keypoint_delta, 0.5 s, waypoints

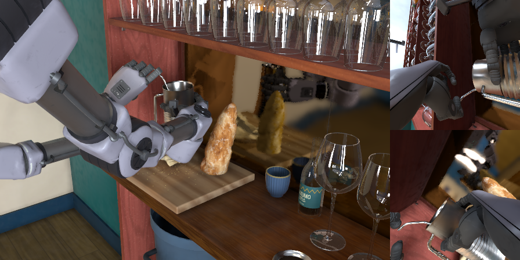R -42 366 1120, -52 -2 85, 85 -8 52, 82, tips 16 0 125, 25 97 127, 5 96 126, -15 95 122, -38 93 108. L -116 285 1116, 40 -17 90, -61 68 40, 16, tips 15 -25 108, 23 -68 109, 5 -43 74, -11 -40 66, -27 -37 60. Base. Camera 1486, 0 37 93, 100 0 0

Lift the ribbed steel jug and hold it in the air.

R500495502512499507487500492t501533498i499485502m500490500r501495500l499499500 L505503503499503502505497498t500500500i500500500m500500501r500500499l500500499 B500500500
